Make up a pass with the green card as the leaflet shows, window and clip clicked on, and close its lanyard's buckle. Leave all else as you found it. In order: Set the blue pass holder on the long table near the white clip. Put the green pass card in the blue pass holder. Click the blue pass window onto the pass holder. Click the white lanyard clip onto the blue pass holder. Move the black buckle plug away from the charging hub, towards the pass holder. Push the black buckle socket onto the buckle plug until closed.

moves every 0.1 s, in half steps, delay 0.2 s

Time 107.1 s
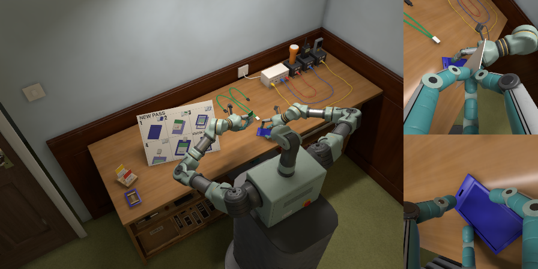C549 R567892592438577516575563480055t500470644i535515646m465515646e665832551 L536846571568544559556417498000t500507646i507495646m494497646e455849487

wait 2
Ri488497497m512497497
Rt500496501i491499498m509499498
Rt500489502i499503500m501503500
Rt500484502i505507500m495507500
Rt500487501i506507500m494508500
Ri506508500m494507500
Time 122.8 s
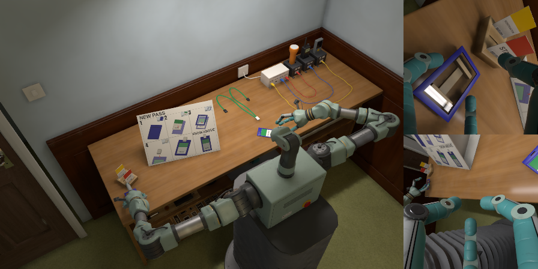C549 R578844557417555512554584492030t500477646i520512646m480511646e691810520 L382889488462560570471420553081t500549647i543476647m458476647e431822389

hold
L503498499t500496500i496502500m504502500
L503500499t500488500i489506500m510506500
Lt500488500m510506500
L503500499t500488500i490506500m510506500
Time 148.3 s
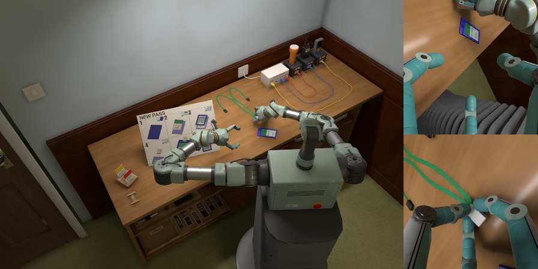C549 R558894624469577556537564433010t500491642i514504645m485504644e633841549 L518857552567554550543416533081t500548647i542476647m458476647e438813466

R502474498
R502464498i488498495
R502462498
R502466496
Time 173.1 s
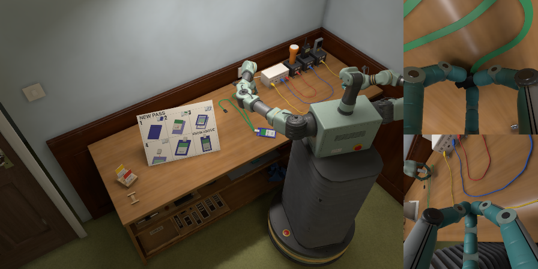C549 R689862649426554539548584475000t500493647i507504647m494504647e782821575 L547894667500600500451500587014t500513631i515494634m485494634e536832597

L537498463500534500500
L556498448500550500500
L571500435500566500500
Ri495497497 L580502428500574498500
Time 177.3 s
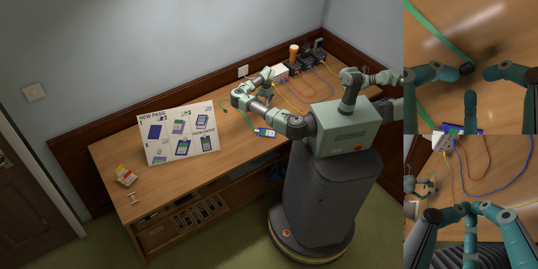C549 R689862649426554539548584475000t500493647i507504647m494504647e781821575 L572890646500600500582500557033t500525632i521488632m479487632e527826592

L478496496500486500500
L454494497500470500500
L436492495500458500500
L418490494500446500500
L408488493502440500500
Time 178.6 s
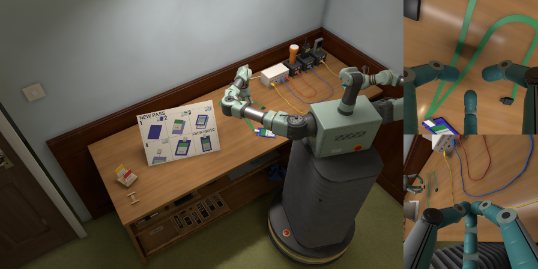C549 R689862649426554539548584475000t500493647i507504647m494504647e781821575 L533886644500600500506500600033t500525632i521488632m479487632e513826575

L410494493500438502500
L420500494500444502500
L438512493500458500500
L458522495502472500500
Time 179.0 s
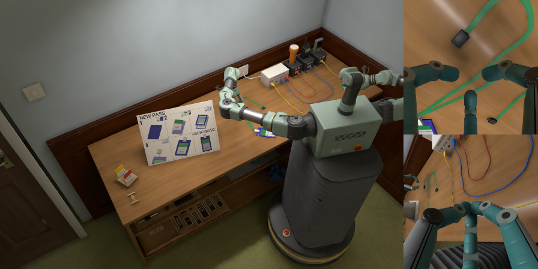C549 R689862649426554539548584475000t500493647i507504647m494504647e781821575 L516885643500600500466500594033t500525632i521488632m479487632e511825572

L478524496502486500500
L492522497
hold
L502504498
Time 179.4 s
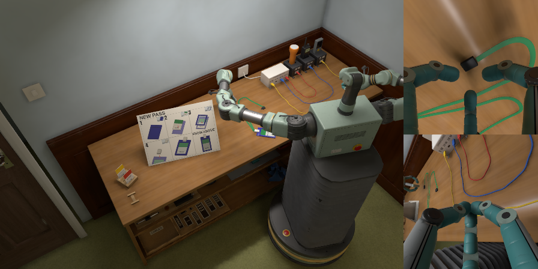C549 R689862649426554539548584475000t500493647i507504647m494504647e781821575 L509889643500600500451500587033t500525632i521488632m479487632e511827572

hold
L500498498
hold
L500498498
L500502498
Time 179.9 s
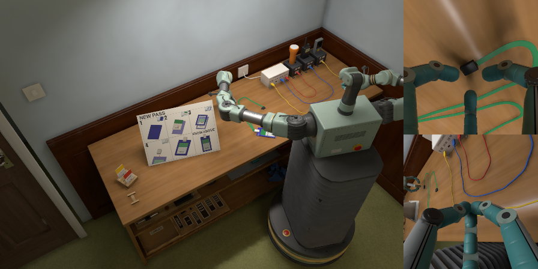C549 R689862649426554539548584475000t500493647i507504647m494504647e781821575 L509890643500600501451500587033t500525632i521488632m479487632e511828572

L500508498
L500518498
Rm504498497 L502528498
L502532498
L502532500
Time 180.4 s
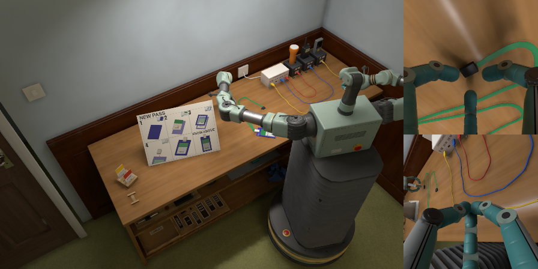C549 R689862649426554539548584475000t500493647i507504647m494504647e781821575 L509893643500600500451500587033t500525632i521488632m479487632e512830572

L500524498
L500516498
hold
L500502498
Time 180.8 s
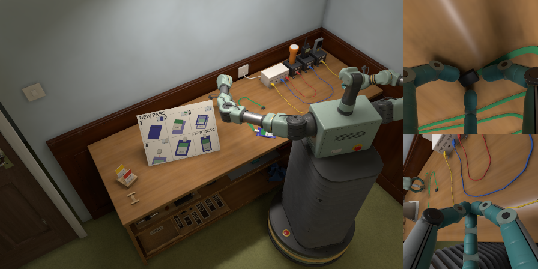C549 R689862649426554539548584475000t500493647i506504647m493504647e781821575 L509898643500600500451500587033t500525632i521488632m479487632e512832572

Rt500503498m505497498
Lt500499500
hold
Lt500499501
Rm505498497 Lt500500501
hold
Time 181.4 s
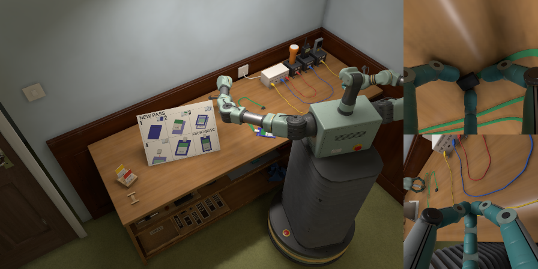C549 R689862649426554539548584475000t500492647i506504647m493504647e781821575 L509899643500600501451499587032t500524632i521488632m479487632e513832572

Lt500498500i498501500m502501500
Lt500490500i491505500m509505500
Lt500489500i490506500m510506500
Lt500490500i490506500m510506500
Lt500501499i497501498m502502498
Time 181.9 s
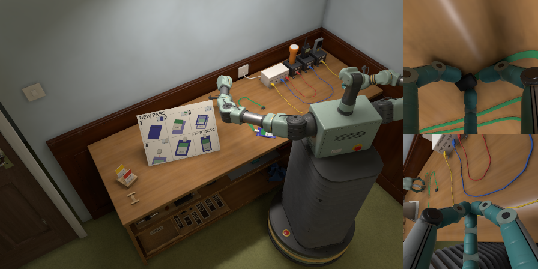C549 R689862649426554539548584475000t500492647i506504647m493504647e781821575 L509899643500600501451499587022t500518633i517490632m483490633e513832572

Lt500498498i492503496m507503496
Lt500496496i489504493m510505493
Lm511504494
Lt500497498
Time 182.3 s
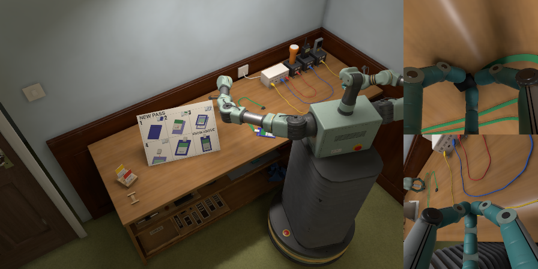C549 R689862649426554539548584475000t500492647i506504647m493504647e781821575 L509899643500600501451500587015t500513631i515493633m484494633e513832572

hold
hold
L500494498
L500490498
L500480498
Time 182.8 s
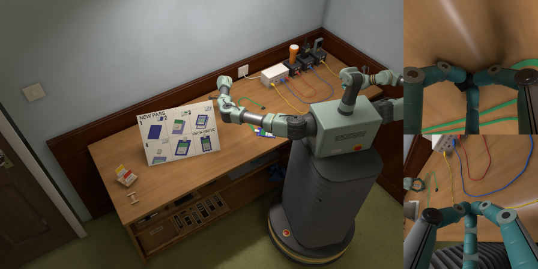C549 R689862649426554539548584475000t500492647i506504647m493504647e781821575 L509899643500600500451500587014t500512631i515493633m484494633e513832572

L500472496
L500470498
L500476498
L502484498
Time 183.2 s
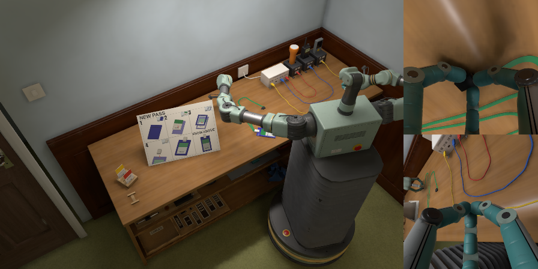C549 R689862649426554539548584475000t500492647i506504647m493504647e781821575 L509895643500600501451499587014t500512631i515493633m484494633e512830572

L500492498498500500500
L500496498
hold
hold
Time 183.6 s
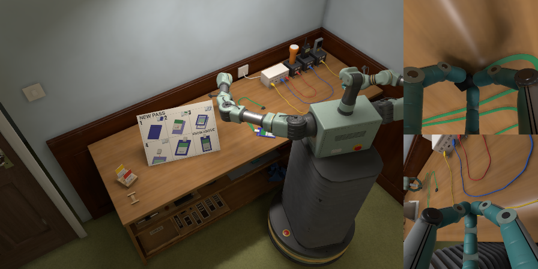C549 R689862649426554539548584475000t500492647i506504647m493504647e781821575 L509894643500600500451500587014t500512631i515493633m485494633e512830572

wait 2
R488500499500498500500 L510498497502492500500
R470502500500494500500 L522498498500482500500
R442508500500488502500 L544498495500466500500
R416514500500482502500 L565498495500450500500
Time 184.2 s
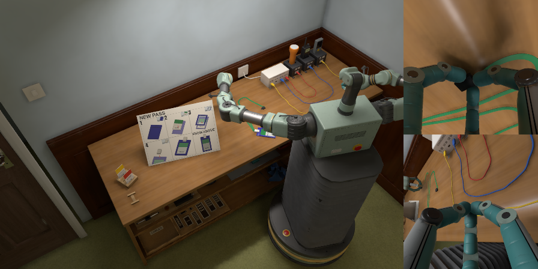C549 R687862649425554538548584476000t500492647i506504647m493504647e781822577 L511894643500600500447500585014t500512631i515493633m485494633e512830572

R390518500500476502500 L585498492500434500500
R374520501502474502500 L595498493500424500500
R366522500502474504500 L601498491500418500500t500497499
R366522500502472504500e414550600 L601500491500416500500
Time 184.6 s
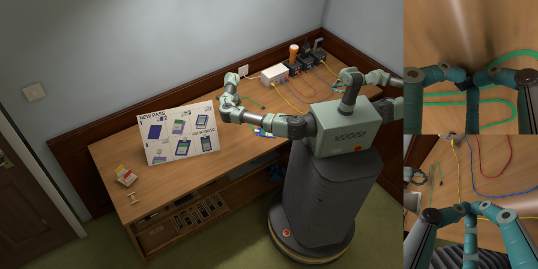C549 R672865649421553529550585481000t500492647i506504647m493504647e776828586 L522894642500600500424500565014t500512631i515493633m485495633e512832572

R366522500500472504500 L603500492500416500500
R366522500500472502500 L603498492500418498500
R366522500500472502500 L601500491500420498500
R366522500502472502500 L595500491500424498500e532522532
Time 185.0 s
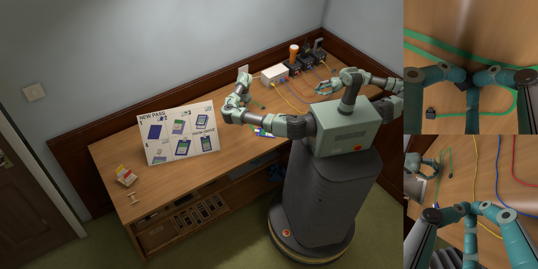C549 R645870649415551513550586491000t500492647i506504647m493504647e757840608 L543894641499600500401499513014t500512631i515493633m485495633e516838575

R366522500502472504500i496498497 L579506492498436500500e530516530
R364522500502474504500 L561512494500450500500e522508524
R364522500502474504500 L536518497500470500500e519516515
R364522500502474502500 L518520497500484498500e512516507
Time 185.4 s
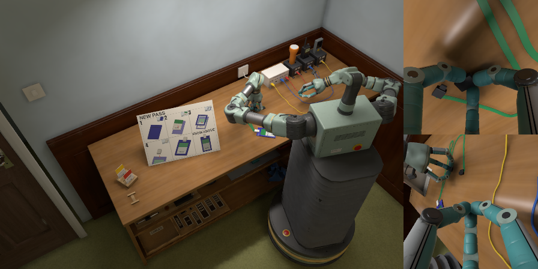C549 R620875649413549498549587500000t500492646i507504646m494504647e735846620 L557895640499600500404499472014t500512631i515493633m485495633e521841580

R366522500500472502500 L506516496
R370522500500474502500 L500510496
R380526497500478504500
R394530494502482504500 L500500498
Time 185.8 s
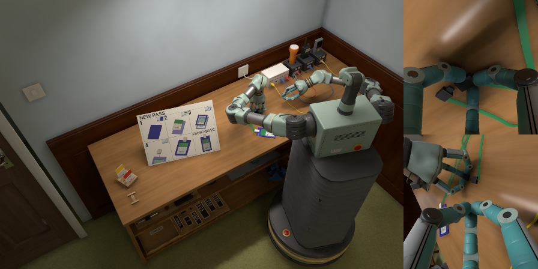C549 R598879649414548484548588508000t500492646i507504646m494504647e716850626 L560899640500600500406500465014t500512631i515493633m485495633e522843580

R420534492502488502500
R442534492i495497498
R466530493500498500500
R482520495
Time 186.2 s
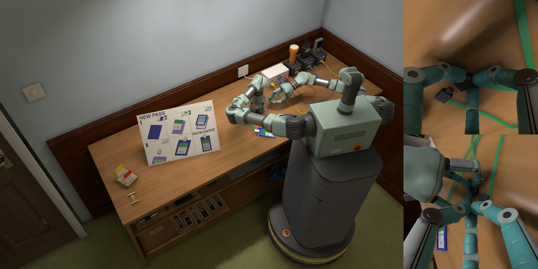C549 R579885648415547475545588513000t500492646i507504646m494504647e690853627 L559899640501600500406501465014t500512631i515493633m484494633e522844580

hold
R500500496
R502498498
hold
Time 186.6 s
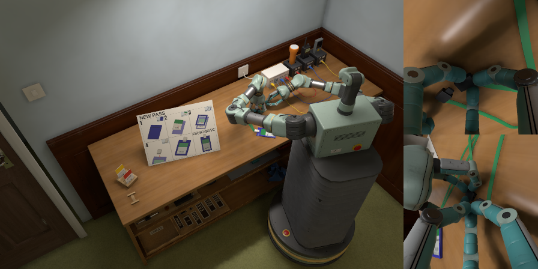C549 R576888647415547474545588513000t500492646i507504647m494504647e687855626 L559899640501600500406501465014t500512631i515493633m484494633e522844580

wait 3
R504496498
hold
R506496498
hold
hold
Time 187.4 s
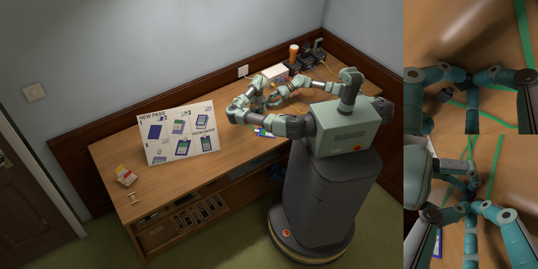C549 R577888647415547475545588513000t500492646i507504647m494504647e687855626 L559899640501600500406501465014t500512631i515493633m484494633e522844580

hold
Rt500504498
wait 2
R496500496
R486508493
R479514492
R477516492
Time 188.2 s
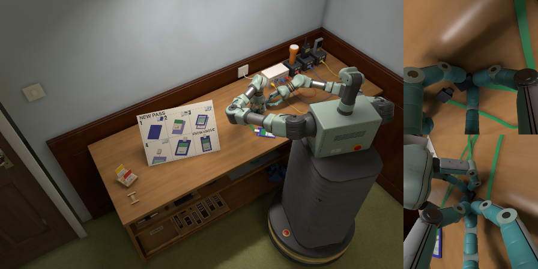C549 R576889647415547475545588513000t500493646i507504647m494504647e687855626 L559899640501600500406501465014t500512631i515493633m484494633e522844580

R481518493
R490522493
R498526496
R502528498
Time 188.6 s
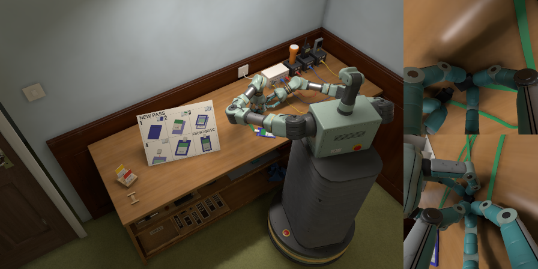C549 R572892646415547474545588513000t500493646i507504647m494504647e683856625 L559899640501600500406501465014t500512631i515493633m484494633e522844580

R502532498
R502536498t500505498i495500498
R502536496
R500536496t500507497
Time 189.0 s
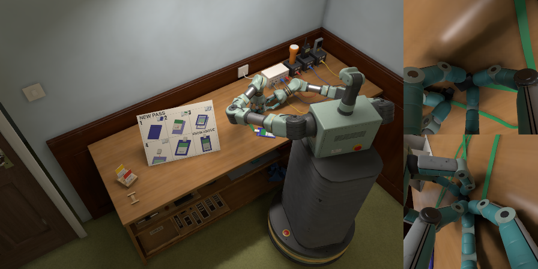C549 R572895646415546475544589513000t500489648i507499646m493498645e681858623 L560899640500600500406500465014t500512631i515493633m484494633e522844580

Ri496506499m505506500
hold
Rt500509496
Rm504509501
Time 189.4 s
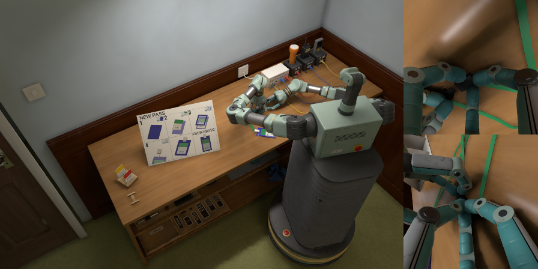C549 R572896646414545474543589513005t500486649i507494644m493494644e680859623 L560899640500600500406500465014t500512631i515493633m484494633e522844580

hold
Rt500509496i497509501
R498530496t500508496m504510501
R498532496 L502500502
Ri497510501
R500532496 L504500504
Rm504511501 L504502504
R500532496t500508497i498511502 L504502504
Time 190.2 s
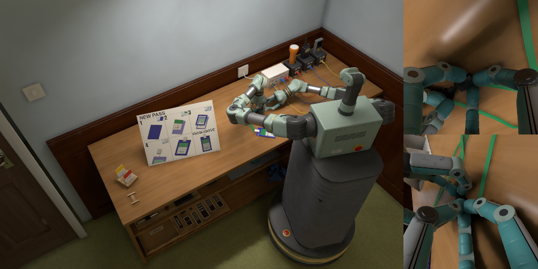C549 R572897646414545474543589513006t500485648i506493643m493493643e680859623 L560899640500600500406500465014t500512631i515493633m484494633e522844581

R500534496m503511502 L504502504
Ri498511502 L506502504
Rt500507497m503512502 L508502507
Ri498512502 L508502505
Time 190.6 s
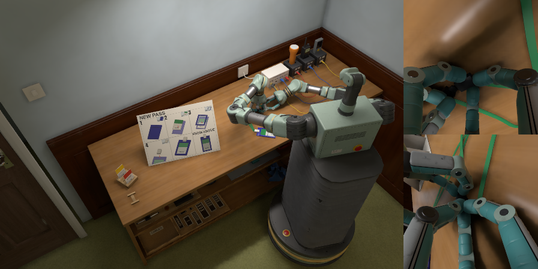C549 R572897646414545474543589513007t500485648i506493642m493493642e680859623 L561899641500600500406500465014t500512631i515494633m485495633e523844582

L506500502e503490508
L506500500e501486508
L508500501
Rt500507497i499513503 L508500499
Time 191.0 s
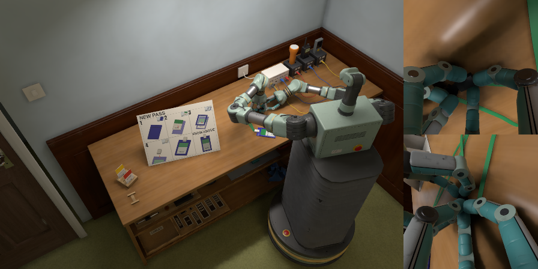C549 R572897646414545474543589513007t500485648i506493642m493493642e680860623 L562899641500600500406500465014t500512631i516495633m485495633e524844583

L510500497500500500500
L510500497500496500500
Rt500506497i499513503 L508500497500490500500
R500532496 L508500497500482500500
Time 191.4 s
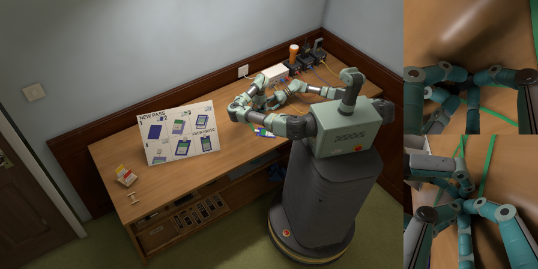C549 R572897646414545474543589513007t500485648i507493641m493493641e680859623 L563899641500600500407500464014t500513631i515495633m484496633e524842583

Rm502513503 L508500497500478500500
Ri499514503 L508500499500476498500
L508500501500478498500
Ri500514503 L508500503500482498500
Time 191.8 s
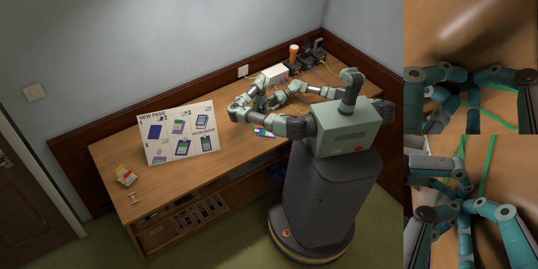C549 R572897646414545474543589513007t500485648i507493641m493493641e680859623 L563899640500600500412500453014t500513631i515495633m484496633e524843583

L508500505500488500500
Rt500506498
hold
R500534496m502514503
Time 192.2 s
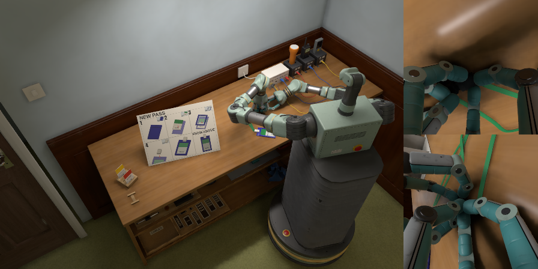C549 R572897646414545474543589513007t500485648i507493640m493493641e680859622 L563899640500600500416500445014t500513632i515496633m485496633e524844583

hold
Rt500505497
Rt500505498
hold
Rm502514504
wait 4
L508500505t500493496i486503492m514503492
L512500507t500487491i478508484m522507484
L517500511t500482487i473511476m527510476
L519500511
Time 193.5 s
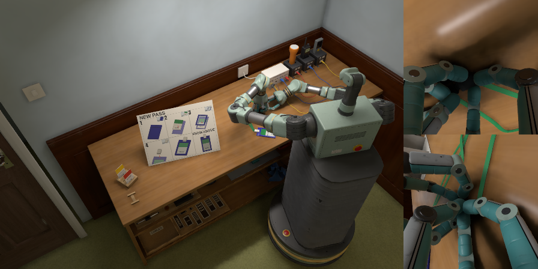C549 R572897646414545474543589513008t500485648i507493640m493493640e680859622 L563899641500600500417500445014t500513632i516496633m485497633e524844583

L519500513m527510476
L521500514t500482486
L517500511
L519502511i472509476
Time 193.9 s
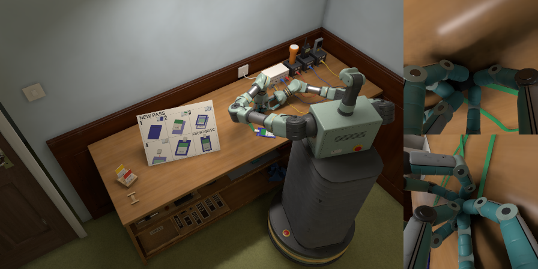C549 R572897646414545475543589513008t500485648i507493640m493493640e680859622 L565899641500600500417500445013t500513632i516498633m485497633e525844584

L519502513
L521500514
hold
R500532496500500496500 L521500514
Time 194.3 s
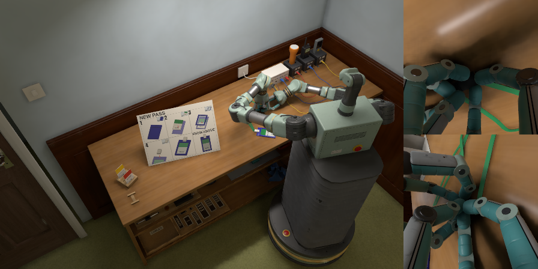C549 R572897646414545475543589513007t500485648i507493640m493493640e680859622 L565899642499600499417499444014t500515632i516499633m485499633e526844585

R500534496
hold
hold
hold
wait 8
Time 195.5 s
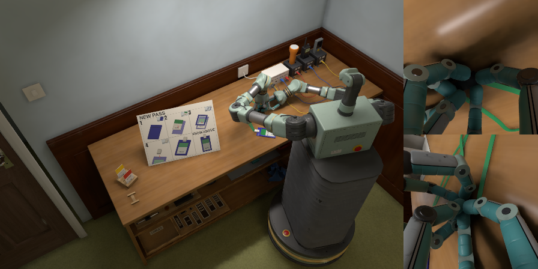C549 R572897646414545475543589514008t500485648i507493640m493493640e680860622 L565899642499600499417499444015t500516632i516500633m485500632e527844585

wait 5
L512500507t500481487i476509479m523509479
R500532496 L504500502t500490494i486504489m513503489e496494500
R500526496 L498502496t500501499i499497498m500496498e488490493
R502518496 L492500493t500506501i505494500m495493500e487488491
R502508496 L491500491i506492500m494492501
R504500496 L491496491t500506502i505492501m495492502
